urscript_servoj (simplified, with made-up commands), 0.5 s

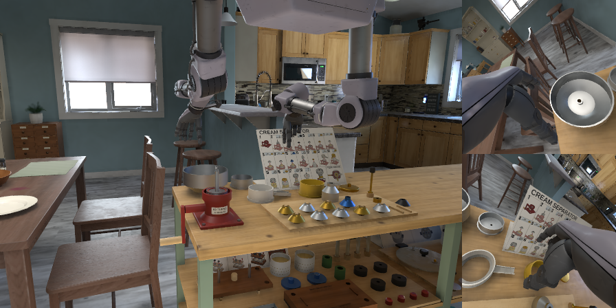R joints -7 4 106 -20 -70 40, 427 -351 1039, 0 0 -100, 80 -60 0, 55, tips 15 0 124, 25 97 126, 5 43 74, -11 40 66, -27 38 59. L joints 34 -19 55 157 54 -167, 641 -27 1046, 0 0 -100, -100 0 0, 96, tips 15 12 123, 26 -105 124, 5 -106 125, -16 -106 122, -40 -102 103. Torso joints 712. Base. Camera -555 540 1241, 83 -52 -19, -53 -85 0
right: servoj([-0.1268, 0.0677, 1.8568, -0.3413, -1.2200, 0.7025])
right: rq_move(109)
right: set_thumb([0.015, 0.000, 0.124])
right: set_index([0.025, 0.097, 0.126])
right: set_middle([0.005, 0.043, 0.074])
right: set_ring([-0.011, 0.040, 0.066])
right: set_little([-0.027, 0.038, 0.059])
left: servoj([0.5879, -0.3236, 0.9561, 2.7366, 0.9363, -2.9114])
left: rq_move(0)
left: set_thumb([0.015, 0.012, 0.123])
left: set_index([0.026, -0.105, 0.124])
left: set_middle([0.005, -0.106, 0.125])
left: set_ring([-0.016, -0.106, 0.122])
left: set_little([-0.040, -0.102, 0.103])
set_torso([0.712])
set_base([0.000, 0.000, 0.0000])

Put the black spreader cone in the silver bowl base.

right: servoj([-0.4309, 0.4257, 1.9963, -0.2536, -1.2538, 1.2177])
right: rq_move(189)
right: set_thumb([0.015, 0.022, 0.124])
right: set_index([0.023, 0.077, 0.126])
right: set_ring([-0.011, 0.040, 0.065])
left: servoj([0.5888, -0.3235, 0.9555, 2.7358, 0.9359, -2.9111])
set_base([0.000, 0.000, 0.0003])
